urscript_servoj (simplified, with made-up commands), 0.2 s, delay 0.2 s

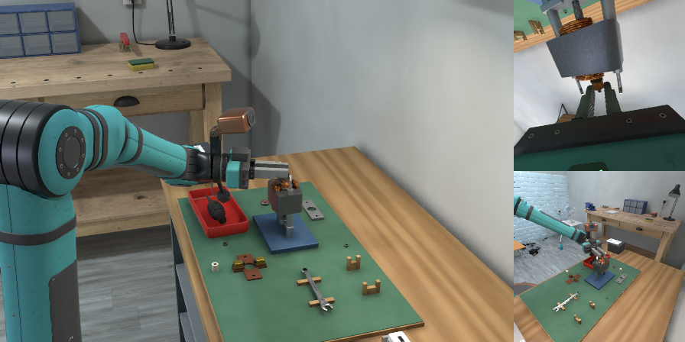R joints -61 3 118 -95 78 122, 551 438 175, 96 -28 -4, 28 96 0, 18. Camera 218 -686 728, 21 88 -43, 97 -24 -1
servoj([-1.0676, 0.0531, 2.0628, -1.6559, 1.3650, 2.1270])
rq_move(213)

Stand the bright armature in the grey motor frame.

servoj([-1.0681, 0.0576, 2.0655, -1.6578, 1.3669, 2.1350])
rq_move(255)
